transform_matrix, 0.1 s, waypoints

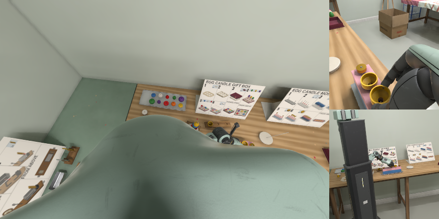R 91 -525 913, 21 -54 -81, -93 -36 0, 20, tips 19 28 149, 20 81 150, 9 54 76, -13 52 67. Base. Camera 90 -15 1684, 43 -10 -90, -23 -97 0
matrix: 0.288 -0.935 0.208 0.091 -0.760 -0.356 -0.545 -0.525 0.583 -0.001 -0.812 0.913; gripper: 0.020; thumb: 0.019 0.028 0.149; index: 0.020 0.081 0.150; middle: 0.009 0.054 0.076; ring: -0.013 0.052 0.067
base: 0.000 0.000 0.000

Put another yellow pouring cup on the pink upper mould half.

matrix: 0.288 -0.935 0.208 0.091 -0.760 -0.355 -0.545 -0.524 0.583 -0.002 -0.812 0.905; gripper: 0.006; thumb: 0.020 0.036 0.147; index: 0.021 0.073 0.148
base: 0.000 0.000 -0.001
